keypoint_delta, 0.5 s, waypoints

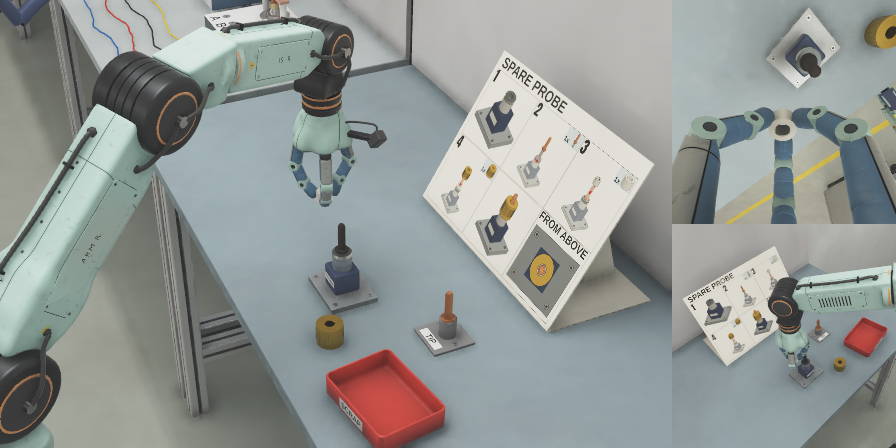R -33 904 1416, -1 100 0, -80 0 -60, 19, tips 0 -19 146, 15 8 147, -15 8 146. Camera 1066, -1 56 83, 100 2 0

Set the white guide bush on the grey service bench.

R463581561487499494514499508t500510496i487492493m513494494
